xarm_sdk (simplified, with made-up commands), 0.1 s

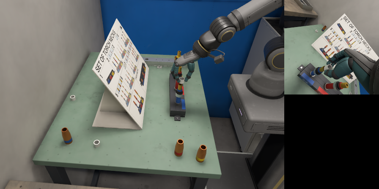R 418 85 159, 0 0 -100, 100 -1 0, 15, tips 13 24 105, 20 51 106, 6 53 105. Base. Camera 515 742 627, 6 -76 -64, -100 -7 0
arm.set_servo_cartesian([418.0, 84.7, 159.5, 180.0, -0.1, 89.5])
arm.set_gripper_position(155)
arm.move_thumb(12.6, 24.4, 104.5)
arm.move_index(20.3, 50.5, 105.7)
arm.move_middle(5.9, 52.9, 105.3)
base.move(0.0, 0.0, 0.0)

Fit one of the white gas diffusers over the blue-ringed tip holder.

arm.set_servo_cartesian([420.8, 87.7, 159.3, 180.0, -0.1, 89.5])
arm.set_gripper_position(1)
arm.move_thumb(13.2, 30.8, 103.5)
arm.move_index(19.8, 47.7, 104.8)
arm.move_middle(5.7, 49.3, 103.8)
